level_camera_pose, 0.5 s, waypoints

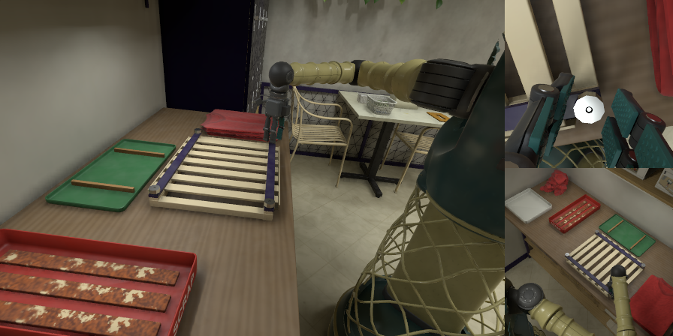R 114 393 972, 0 100 0, 56 0 83, 40. Base. Camera 457, 4 49 87, 100 -8 0
R528598493500600500556500583040 B500500500

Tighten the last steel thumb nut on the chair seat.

R530582492500600500556500583112
